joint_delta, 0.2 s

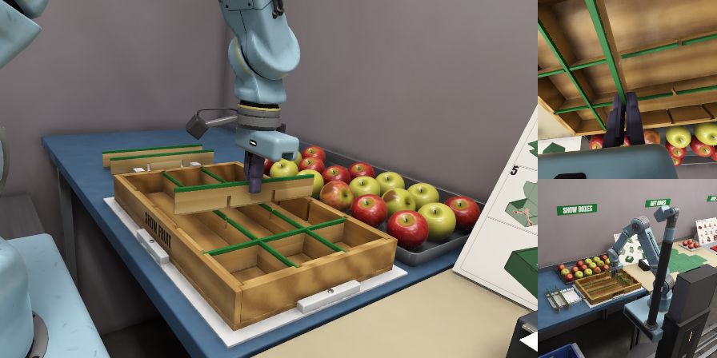R joints -22 28 -5 122 -4 37 4, 451 129 100, -4 -1 -100, 1 100 -1, 4. Torso joints 484. Base. Camera 106 -357 299, 58 75 -30, 80 -59 8

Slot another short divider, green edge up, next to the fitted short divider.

R503507501501503491500496 B500500500
